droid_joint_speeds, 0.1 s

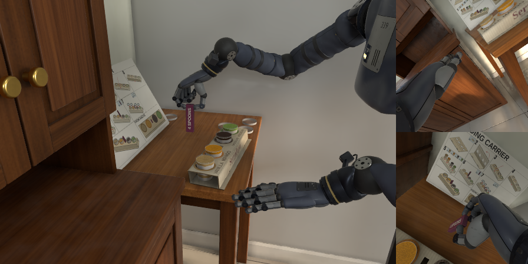R joints 44 36 -45 105 32 -79 53, 591 -158 952, 3 15 -99, 100 -7 2, 13, tips 18 26 106, 18 64 108, 6 43 72, -10 40 65, -21 39 58. L joints -22 56 -43 137 -35 -56 77, 320 199 827, 31 -3 -95, -95 11 -31, 31, tips 55 -104 74, 27 -144 97, 4 -155 100, -18 -145 97, -40 -123 85. Torso joints 739. Base. Camera 394 803 1302, 16 -90 -40, -99 -17 -1

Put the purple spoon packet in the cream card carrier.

[-0.17, 0.07, -0.19, 0.72, -0.37, -0.46, 0.68, 0.87, 0.000, 0.000, 0.000, 0.000, 0.000, 0.000, 0.000, 0.000, 0.000, 0.000, 0.000, 0.000, 0.000, 0.000, 0.000, 0.00, 0.00, 0.00, -0.01, 0.00, 0.01, 0.00, 0.67, 0.000, 0.000, 0.000, 0.000, 0.000, 0.000, 0.000, 0.000, 0.000, 0.000, 0.000, 0.000, 0.000, 0.000, 0.000, 0.002, 0.000, 0.000, 0.00]
